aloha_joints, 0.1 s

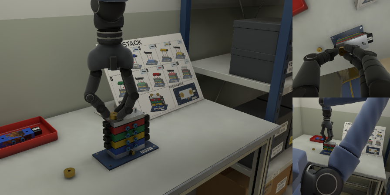R joints 145 27 -122 114 -67 41 -64, 644 -106 139, 1 1 -100, -55 -83 -1, 13, tips 0 -18 175, 15 16 177, -15 17 177. Torso joints 413. Base. Camera 152 331 427, 61 -71 -36, -76 -65 0
[2.526, 0.474, -2.134, 1.997, -1.162, 0.717, -1.122, 0.08, 0.000, -0.018, 0.175, 0.015, 0.016, 0.177, -0.015, 0.017, 0.177, 0.413, 0.000, 0.000, 0.000]

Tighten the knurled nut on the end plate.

[2.506, 0.483, -2.105, 1.994, -1.195, 0.707, -0.716, 0.00, 0.000, 0.012, 0.159, 0.015, -0.008, 0.166, -0.015, -0.008, 0.166, 0.413, 0.000, 0.000, 0.000]
